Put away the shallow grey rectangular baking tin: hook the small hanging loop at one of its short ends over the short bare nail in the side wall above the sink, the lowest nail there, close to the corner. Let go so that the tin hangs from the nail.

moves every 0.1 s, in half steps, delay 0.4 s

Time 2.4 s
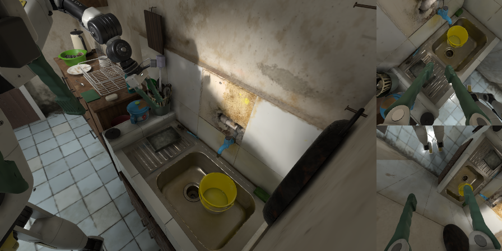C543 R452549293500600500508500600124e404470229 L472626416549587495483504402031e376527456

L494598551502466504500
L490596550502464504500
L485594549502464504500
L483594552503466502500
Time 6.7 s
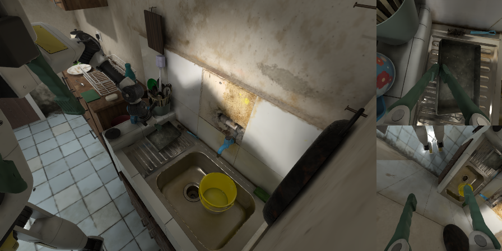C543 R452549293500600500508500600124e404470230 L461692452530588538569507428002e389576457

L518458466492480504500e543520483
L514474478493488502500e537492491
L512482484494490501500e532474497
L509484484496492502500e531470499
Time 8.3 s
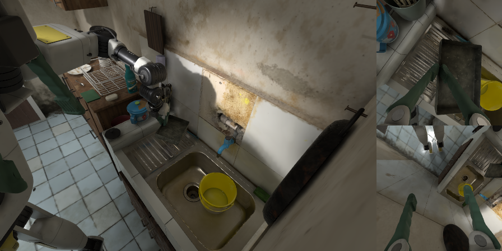C543 R452549293500600500508500600124e404470230 L474664430511595529594499465002e415565450

L554442433482472497500e549452469
L559442429480470497500e550444465
L562444429480472497500e549440462
L565444429481472495500e543438460
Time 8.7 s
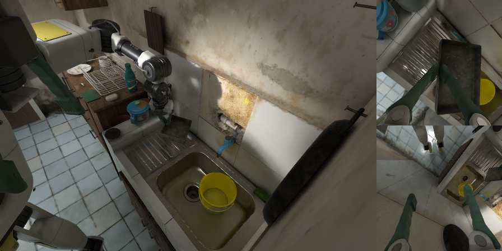C543 R452549293500600500508500600124e404470230 L480656422508597522597497477002e424557446

L566446430481472495500e537438458
L569446429480472493500e532442459
L569450429480474493500e528460463
L569452429482474491500e527478468
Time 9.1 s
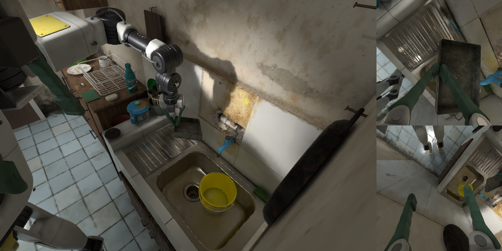C543 R452549293500600500508500600124e405470230 L493644407506599510600494500002e434545438

L571452431480472490500e526488469
L573452430480472490500
L575454431481474488500
L574460433481474488500
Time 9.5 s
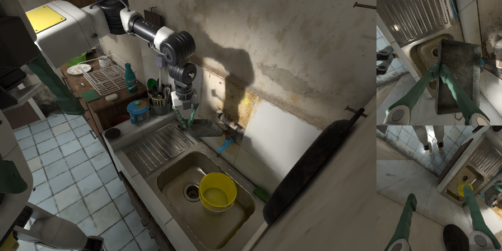C543 R452549293500600500508500600124e405470230 L507633391510599498597491521002e442536429

L578456431481472485500
L579456432481472485500
L578460434481472485500e523498467
L580460435482474484500
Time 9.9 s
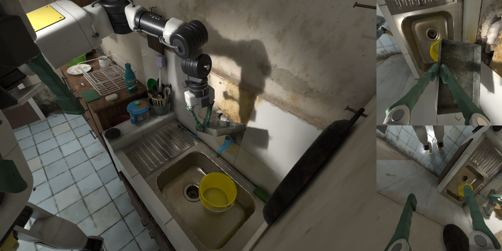C543 R452549293500600500508500600124e404470230 L523623377518597487590489542002e448535421

L581458436482480481500
L583460438482488481500
L581464441484494485500
L576468447487498487500
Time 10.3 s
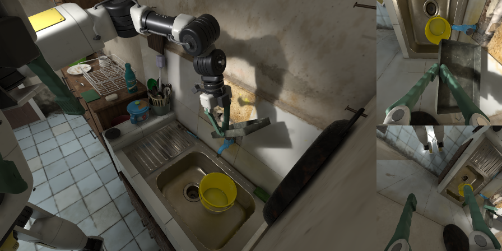C543 R452549293500600500508500600124e404470230 L540614362531593479578488562002e454534413

L564474456492500491500
L550482468496500495500
L529488482
hold
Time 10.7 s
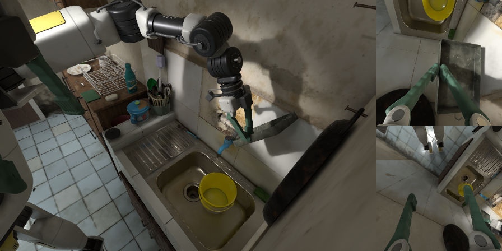C543 R452549293500600500508500600124e404470230 L558606349543585470571489570002e459536403

hold
hold
hold
hold
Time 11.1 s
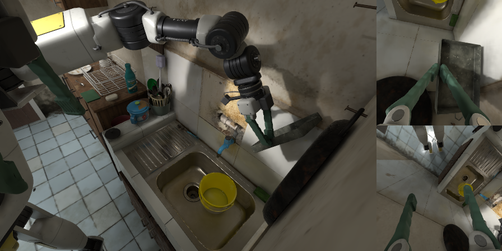C543 R452549293500600500508500600124e404470230 L567603343545584468571489570002e463536394

L511488488502498497500
L521476479503496492500
L528474473503494492500
L525480477504496495500
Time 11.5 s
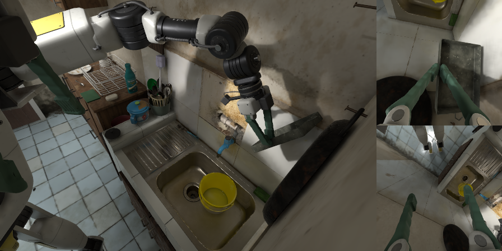C543 R452549293500600500508500600124e404470230 L567603343545583468571489570002e463536395

L521488479502498497500
L521494483
L515498487
L511498488
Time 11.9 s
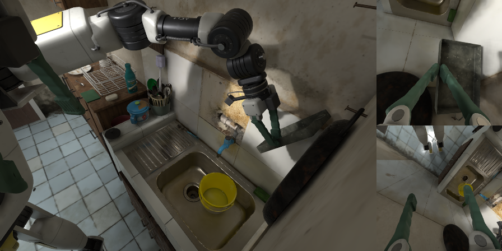C543 R452549293500600500508500600124e404470230 L571599339549582471568485572002e464534387

L511498488
L511500488500500497500
L508502489
L508506493498500496500
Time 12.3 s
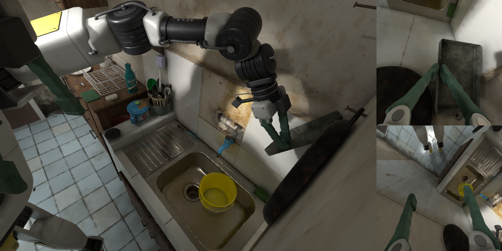C543 R452549293500600500508500600124e404470230 L575597335550582471568484572002e466534380

L505506494495500496500
L504506495495500496500
L505506496495500494500
L505508494495500494500
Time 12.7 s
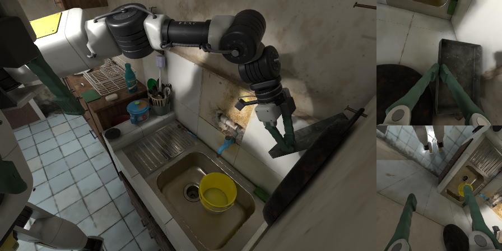C543 R452549293500600500508500600124e404470230 L577598333551581471568483572002e467536377

L506506492492500494500
L507506490490500493500
L506506492490500493500
L505506494492500494500
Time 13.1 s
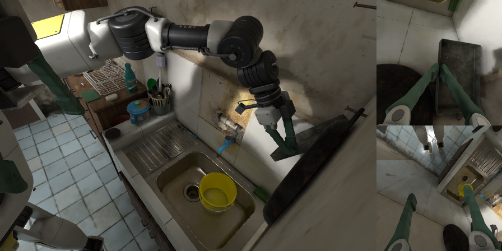C543 R452549293500600500508500600124e404470230 L578600332553578468567484573002e466538382

L504504495495502496500
L500502497
hold
hold
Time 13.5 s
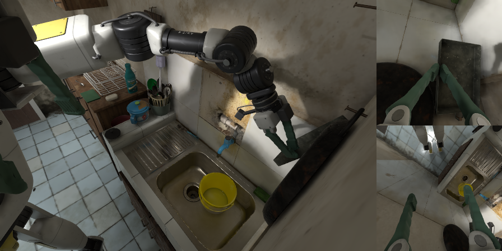C543 R452549293500600500508500600124e404470230 L580601330557574464566485574002e466542387

L500502500500500500515
hold
hold
hold
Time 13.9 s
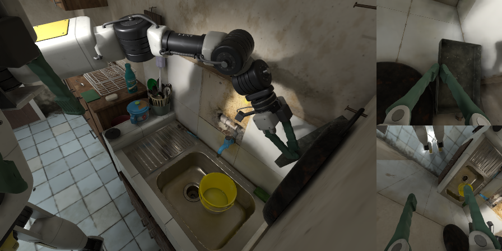C543 R452549293500600500508500600124e404470230 L580601329558572462566486574002e466542387

hold
hold
L497496500
L488486506
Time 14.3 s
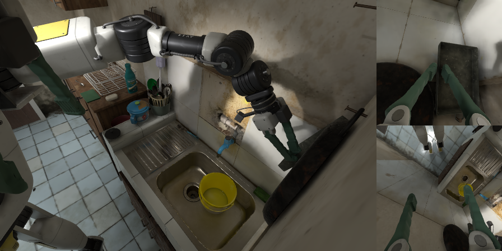C543 R452549293500600500508500600124e404470230 L580602329558572462566486574021e466543387

L476474515
L461464525
L449458534e472470567
L439450537
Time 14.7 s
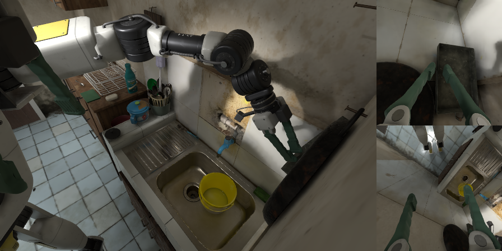C543 R452549293500600500508500600124e404470230 L579600330558572462566486574021e465542389

L432450539
L431452541
L434456537
L443464532
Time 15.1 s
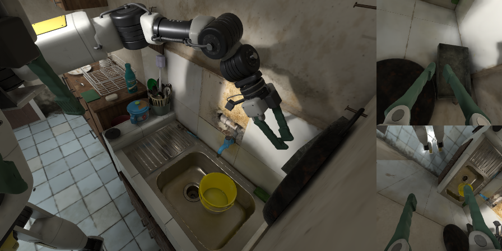C543 R452549293500600500508500600124e405470229 L569591336558572463566485574021e459536403

L455472526
L475484513
hold
L501502498502500501500
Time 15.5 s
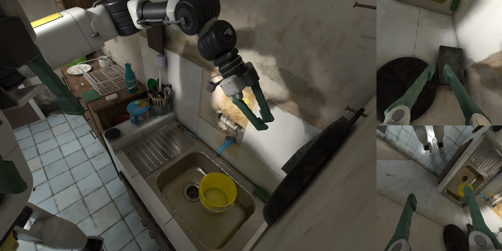C543 R452549293500600500508500600124e404470229 L555581344559572463566485574021e450533417

hold
hold
hold
L499500502
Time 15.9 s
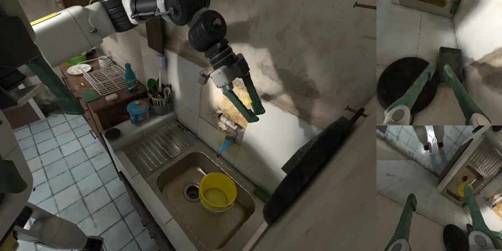C543 R452549293500600500508500600124e404470230 L551580346558572463566485574021e448532420

hold
hold
hold
hold
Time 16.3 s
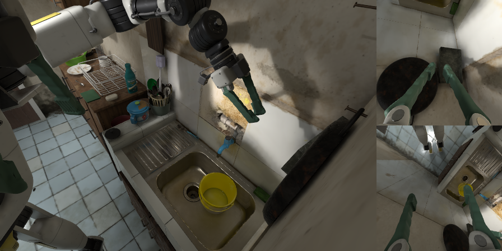C543 R452549293500600500508500600124e404470230 L551579346558572463566485574021e448532419

hold
hold
hold
hold
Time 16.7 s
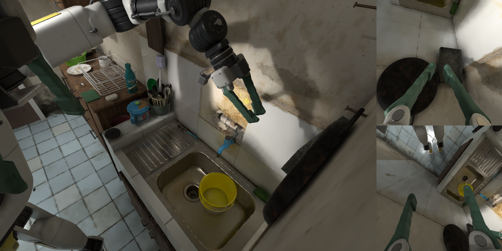C543 R452549293500600500508500600124e404470230 L552580346558572463566485574021e448532419

hold
hold
hold
hold
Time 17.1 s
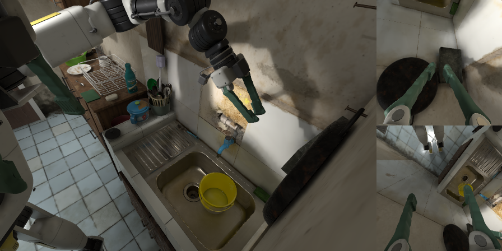C543 R452549293500600500508500600124e404470230 L551580346558572463566485574021e448532419

hold
hold
hold
hold
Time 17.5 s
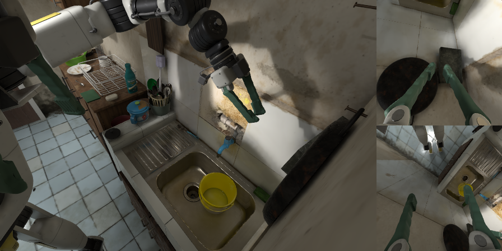C543 R452549293500600500508500600124e404470230 L551580346558572463566485574021e448532419

done
